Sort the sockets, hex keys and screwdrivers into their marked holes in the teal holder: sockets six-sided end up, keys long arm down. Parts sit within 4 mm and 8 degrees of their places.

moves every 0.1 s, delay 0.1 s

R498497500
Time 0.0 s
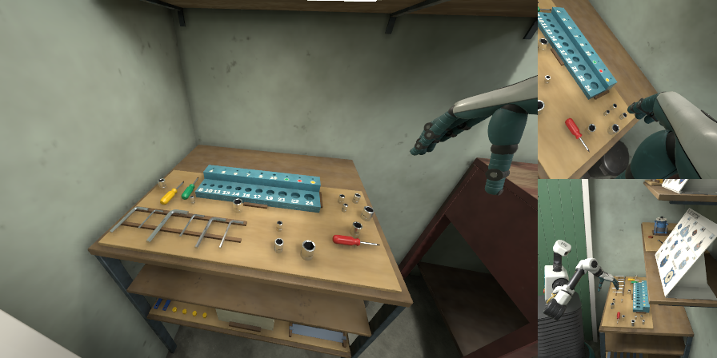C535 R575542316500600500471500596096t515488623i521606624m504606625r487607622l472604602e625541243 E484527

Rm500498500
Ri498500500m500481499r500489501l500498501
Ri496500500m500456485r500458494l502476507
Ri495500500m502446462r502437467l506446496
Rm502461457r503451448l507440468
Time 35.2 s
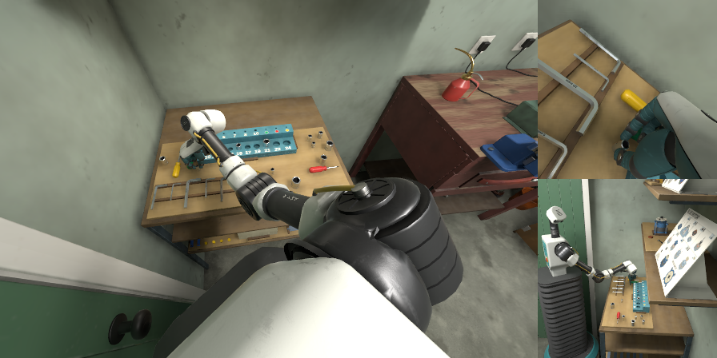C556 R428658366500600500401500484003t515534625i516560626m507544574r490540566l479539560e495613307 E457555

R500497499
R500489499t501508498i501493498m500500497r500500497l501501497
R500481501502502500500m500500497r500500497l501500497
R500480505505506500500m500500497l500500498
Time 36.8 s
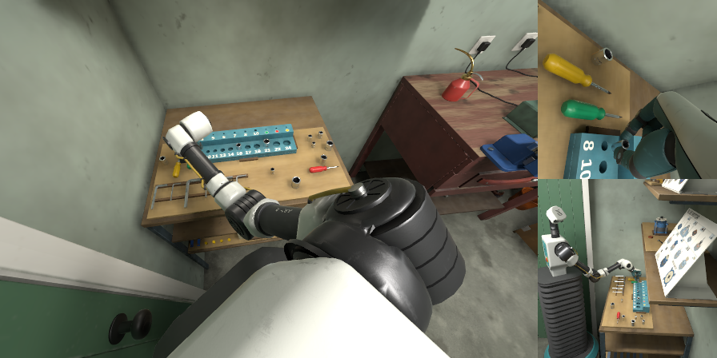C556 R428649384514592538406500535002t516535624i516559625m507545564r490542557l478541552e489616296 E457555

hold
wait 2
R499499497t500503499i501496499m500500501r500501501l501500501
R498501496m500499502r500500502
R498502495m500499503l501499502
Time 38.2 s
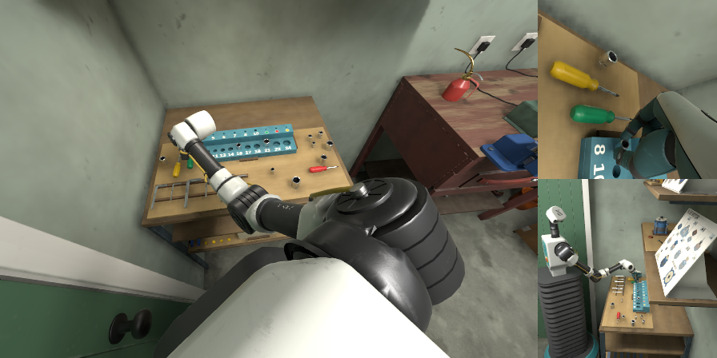C556 R428652383509597523406500535002t516535624i516559625m507544567r490541560l479540554e491615301 E457555

R503501505484500506500
R502503504490500504500
R501504501496500502500t499505499i501495499
hold
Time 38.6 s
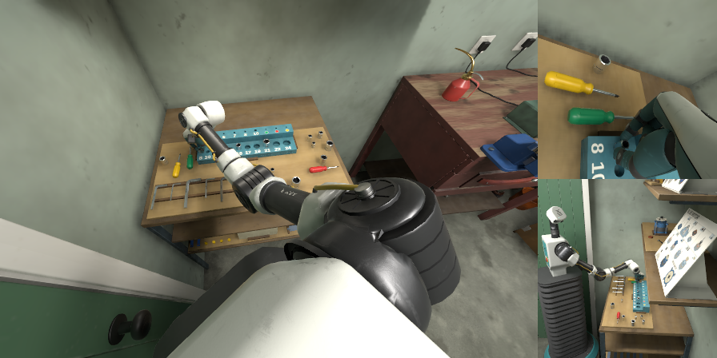C556 R428654384501600501406500535002t516535624i516559625m507544567r490541560l479540554e493609310 E457555

hold
hold
hold
R500499499t500502499i500497499
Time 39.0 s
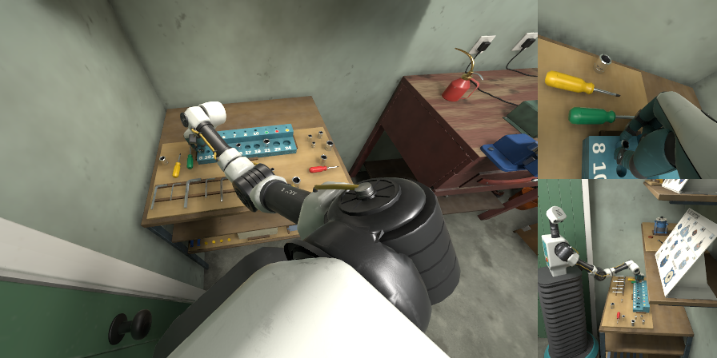C556 R428654385500600500406500535002t515535624i516559626m507544567r490541560l479540554e493609311 E457555

Rt501500500i500499500
Rt500498500i500502500
Rt500496500i500504500
Rt500492500i500508500m500500502r500500502l500500501
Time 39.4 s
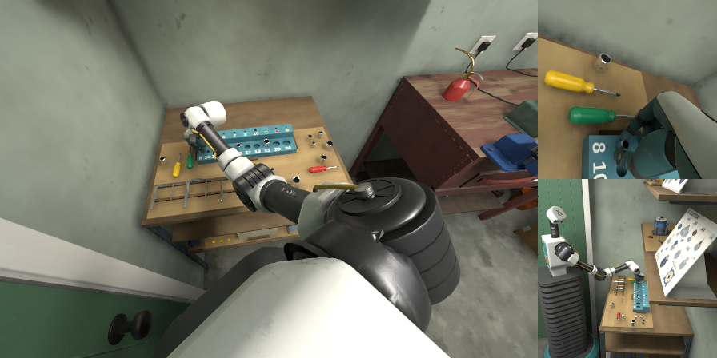C556 R428655385500600500406500535004t515534625i516560626m507544567r490541560l479540554e493608311 E457555

Ri499507500m500499503l500499503
Rt500496500i499504500m500498504r500500502l500499504
Rm499499504r500500502l500499504
Rr500500502l500500502
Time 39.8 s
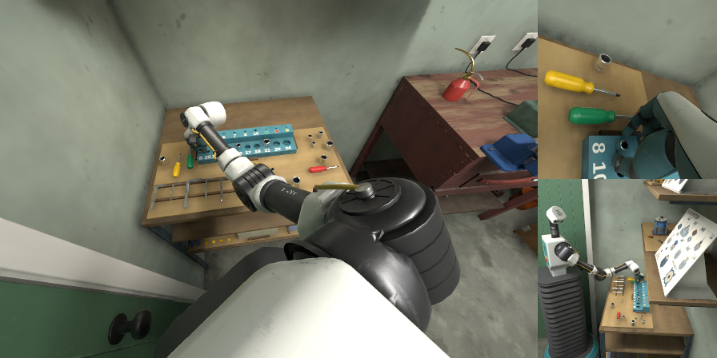C556 R428655385500600500406500535014t515526624i515567626m507543570r490541562l478539557e493608311 E457555

Rr500500502l501500501
R500494498m500501502r500500502l501500501
R500486498
R507480497500502500500r500499501
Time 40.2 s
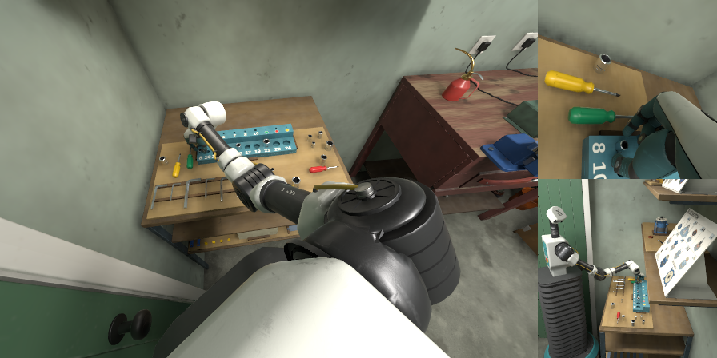C556 R428654385500600500406500535014t515526624i515568626m506543573r490541565l479539559e493609311 E457555

R517478494500507500500r500499501
R531482490500512500500
R541485486500516500500
R547489484500518500500
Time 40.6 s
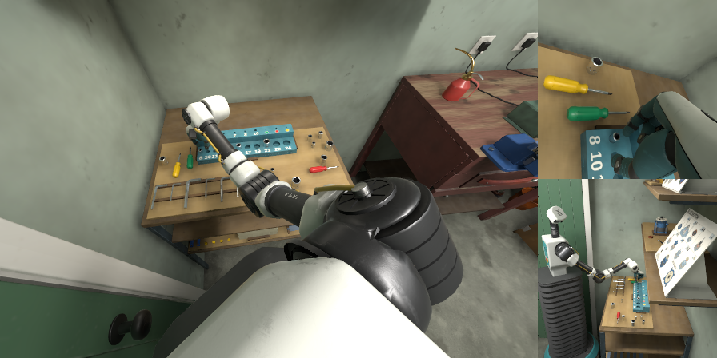C556 R435646383500600501410500544015t515526624i515568626m506543574r490540566l479539560e499614308 E457555

R548492484500519500500
R548494485499520499500
R548495485499520499500
R549497484499520500500
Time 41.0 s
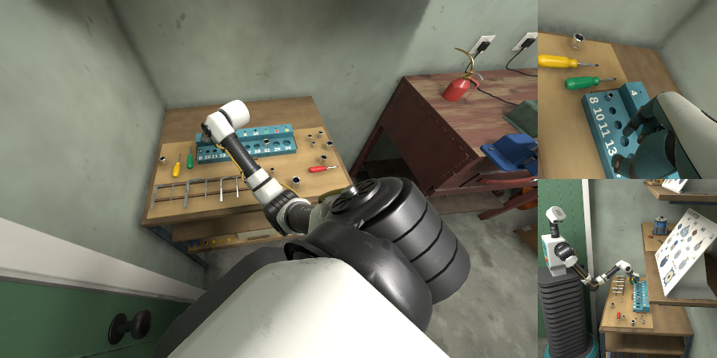C556 R455643377500600501425499567015t515526624i515568626m506543574r490540566l479539560e514625300 E457555

R549498484500519500500
R549499485500519499500
R547500485499519499500
R549501484499520499500
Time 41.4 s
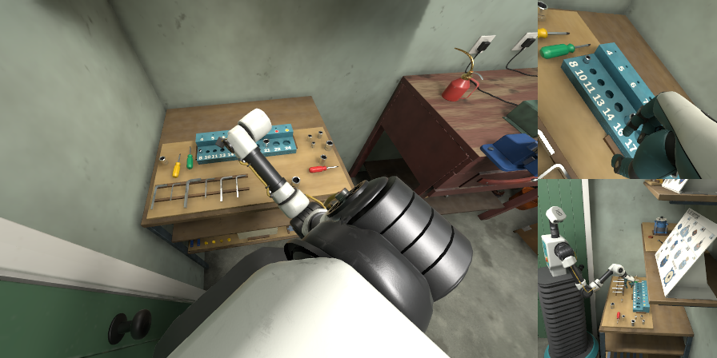C556 R476643371500600501447499585015t515526624i515568626m506543574r490540566l479539560e532630294 E457555

R548503484500520500500
R545506486500518500500
R538510488500515500500
R527512491500511499500
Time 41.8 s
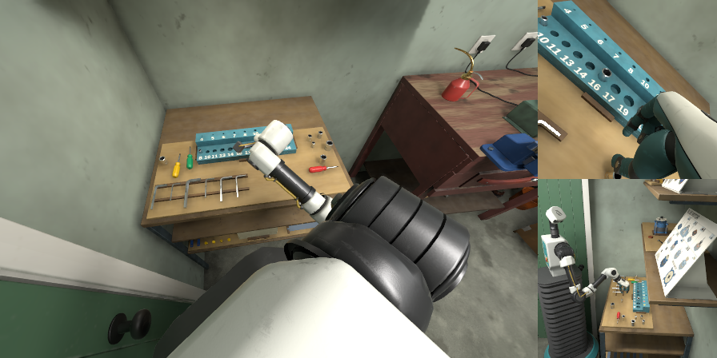C556 R496644366500600500473500596015t515526624i515568626m506543574r490540566l479539560e556627290 E457555

R512513495499506499500
R502511499
hold
hold
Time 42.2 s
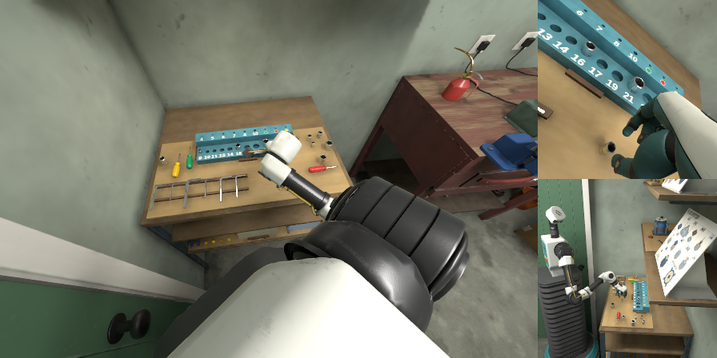C556 R503650363500600500484500599015t515526624i515568626m506543574r490540566l479539560e564625287 E457555

hold
hold
hold
hold
R498499500
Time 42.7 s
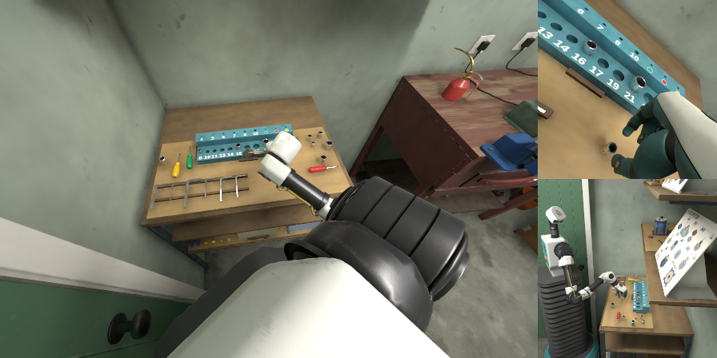C556 R504650363501600499484501599015t515526624i515568626m506543574r490540566l479539560e564625287 E457555

R497499500
hold
hold
hold
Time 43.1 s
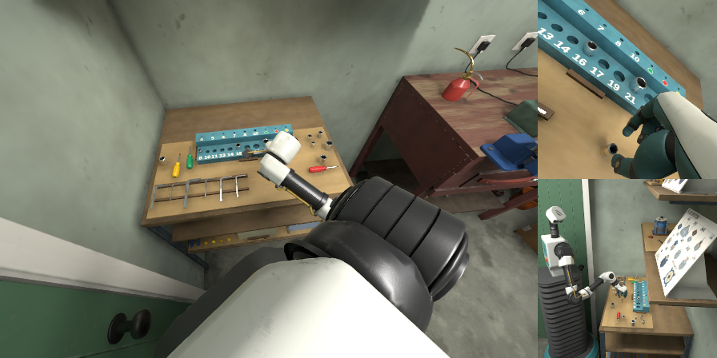C556 R503650364501600499484501599015t515526624i515568626m506543574r490540566l479539560e563626287 E457555

R499504498
R499509497
R499512498
R499511499
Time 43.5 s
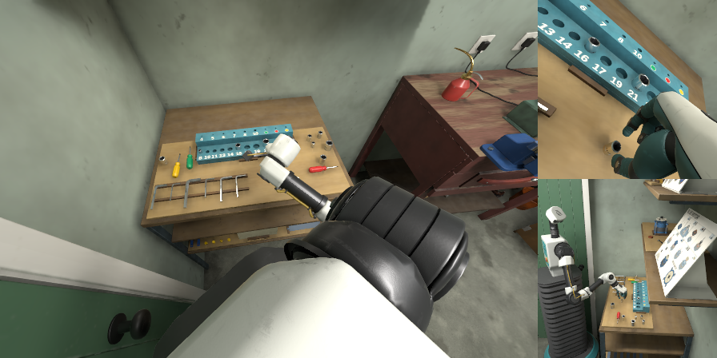C556 R503653363501600499484501599015t515526624i515568626m506543574r490540566l479539560e562627285 E457555

R499510499
R499508499
R499504500
hold
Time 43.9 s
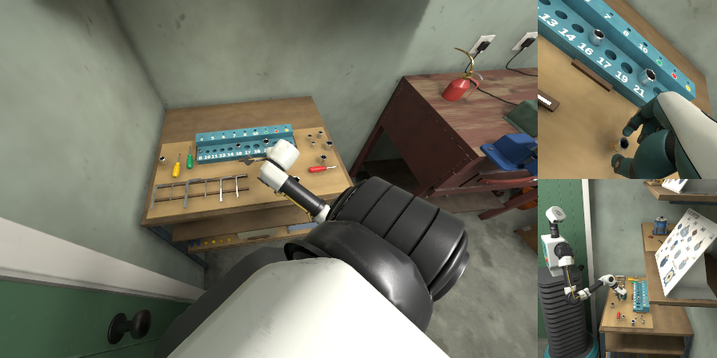C556 R503657363501600499484501599015t515526624i515568626m506543574r490540566l479539560e561628283 E457555

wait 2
Rt500505500i500493500
hold
Rt500505500i501493500
Rt500504500i501493500
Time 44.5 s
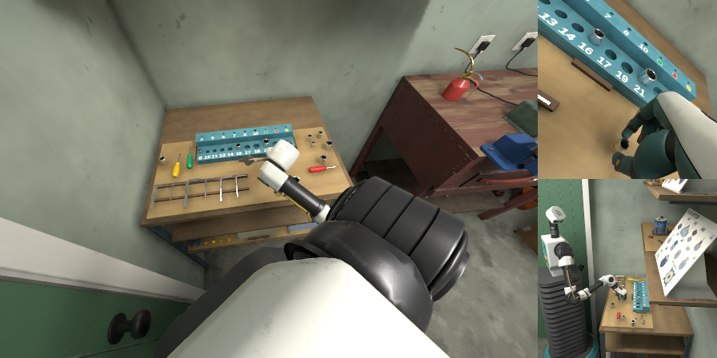C556 R503657363501600499484501599009t515530624i515563626m506543574r490540566l479539560e561628283 E457555

Rt500505500i501493500
Rt500503499i500495498
R499499499t501508497i501492496m500500498r500501498l500501498
Rt501510496i501492496m500500497r500500497l501500497
